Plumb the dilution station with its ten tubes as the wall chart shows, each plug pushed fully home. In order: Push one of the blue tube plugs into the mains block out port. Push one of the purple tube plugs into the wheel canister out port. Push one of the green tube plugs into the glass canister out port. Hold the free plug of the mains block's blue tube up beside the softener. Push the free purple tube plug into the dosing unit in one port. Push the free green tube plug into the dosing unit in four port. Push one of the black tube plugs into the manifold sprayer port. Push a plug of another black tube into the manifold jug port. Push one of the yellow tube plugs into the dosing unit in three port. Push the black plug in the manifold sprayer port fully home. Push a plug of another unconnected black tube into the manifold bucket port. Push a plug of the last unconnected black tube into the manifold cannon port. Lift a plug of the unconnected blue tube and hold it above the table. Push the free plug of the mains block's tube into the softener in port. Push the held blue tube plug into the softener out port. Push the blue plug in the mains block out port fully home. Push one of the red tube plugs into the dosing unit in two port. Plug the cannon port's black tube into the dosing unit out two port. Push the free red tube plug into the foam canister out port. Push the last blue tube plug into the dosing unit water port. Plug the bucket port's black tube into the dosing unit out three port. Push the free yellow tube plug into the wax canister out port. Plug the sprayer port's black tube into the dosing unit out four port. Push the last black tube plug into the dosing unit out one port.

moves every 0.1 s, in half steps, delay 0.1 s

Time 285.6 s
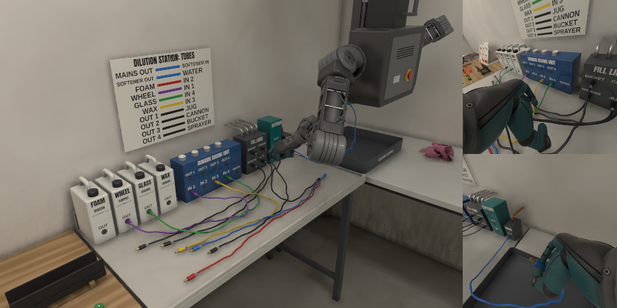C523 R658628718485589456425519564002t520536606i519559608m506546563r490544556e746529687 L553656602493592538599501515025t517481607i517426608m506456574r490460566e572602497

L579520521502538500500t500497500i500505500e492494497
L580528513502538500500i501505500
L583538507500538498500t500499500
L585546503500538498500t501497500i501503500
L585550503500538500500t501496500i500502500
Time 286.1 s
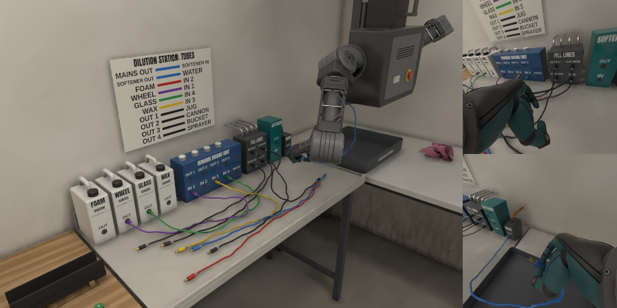C523 R658628718485589456425519564002t520536606i519559608m506546563r490544556e746529687 L575663606507592538598500481018t516477606i518433608m506456574r490460566e572601497

L583554501500538500500t501496500
L575558502500532498500i500501500
L561564503500526498500t500496498i501506498m500500498r500500498e508518513
L545570505500518498500t500498500i500501500m500500501r499500500e510522519
L529572505500510500500t500497499i500504499m500500499r500500499e514524521
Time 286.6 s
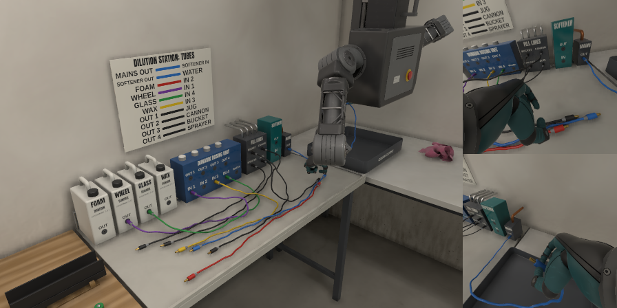C523 R658628718485589456425519564002t520536606i519559608m506546563r490544556e746529687 L595679606518592534588500453010t517471606i518437607m506456573r490460565e575604498

L517560504t500501501i499497501m500500501r500500501
L509544505500502498500
L502524504
hold
hold
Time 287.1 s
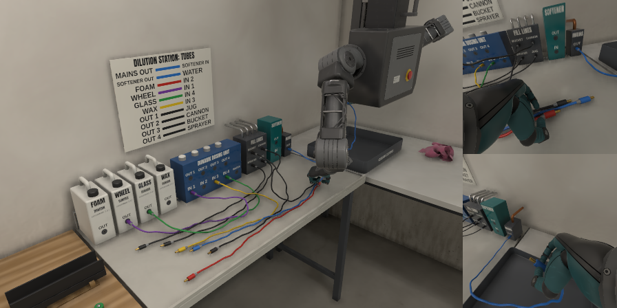C523 R658628718485589456425519564002t520536606i519559608m506546563r490544556e746529687 L598690608520592534587500450011t517471606i517435608m506456574r490460566e578609502

hold
hold
hold
hold
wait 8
L508500515
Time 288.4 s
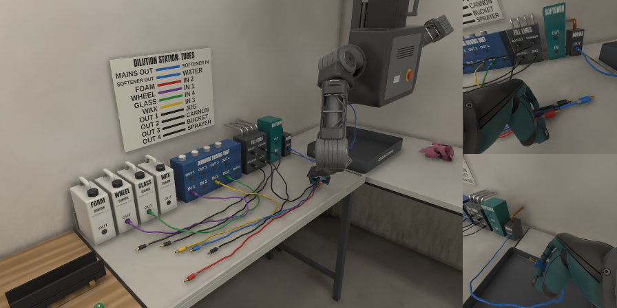C523 R658628718485589456425519564002t520536606i519559608m506546563r490544556e746529687 L598690607520592534587499450011t517471606i517435608m506456574r490460566e578609502

L518500532
L528500553
L533500565500502500500
L536500570
L536500568500502500500e530536553
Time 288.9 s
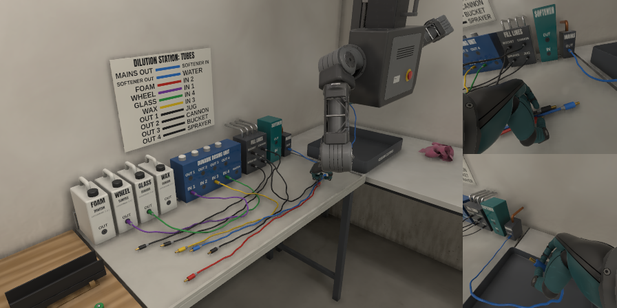C523 R658628718485589456425519564002t520536606i519559608m506546563r490544556e746529687 L604690619520592534586500450011t517471606i517435608m506456574r490460566e584615509

L530500553
L518500536
L510500517
hold
hold
